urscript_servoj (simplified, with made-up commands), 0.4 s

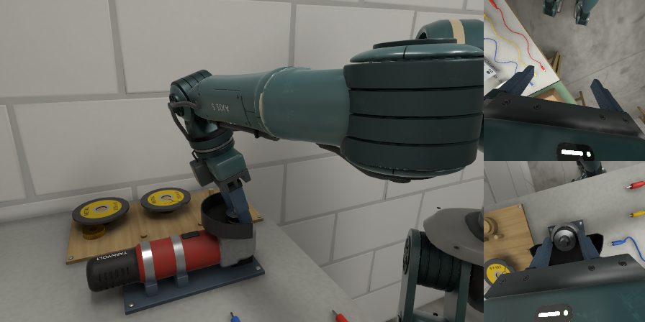R joints 92 9 94 119 72 88 101, 140 -499 100, -21 23 -95, 74 67 0, 50. L joints 128 20 -89 100 128 -97 82, 337 25 338, 0 0 -100, 1 100 0, 110. Torso joints 405. Base. Camera 598 -338 363, -89 -30 -34, -32 95 0
right: servoj([1.6130, 0.1610, 1.6369, 2.0773, 1.2600, 1.5405, 1.7577])
right: rq_move(140)
left: servoj([2.2337, 0.3515, -1.5457, 1.7450, 2.2309, -1.6988, 1.4326])
left: rq_move(0)
set_torso([0.405])
set_base([0.000, 0.000, 0.0000])

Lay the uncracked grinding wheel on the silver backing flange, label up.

right: servoj([1.6763, 0.2334, 1.5133, 1.9946, 1.1646, 1.6103, 1.7507])
right: rq_move(47)
left: servoj([2.2339, 0.3500, -1.5458, 1.7440, 2.2310, -1.6989, 1.4330])
set_base([0.000, 0.000, -0.0001])
